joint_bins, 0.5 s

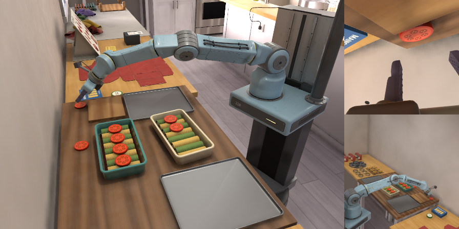R joints 21 73 -35 43 32 34 164, 764 -450 57, 51 -44 -74, 65 76 0, 62. Torso joints 555. Camera 1093 632 616, -51 -67 -54, -79 61 0

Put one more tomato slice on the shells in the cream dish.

135 153 117 93 123 140 143 220 128
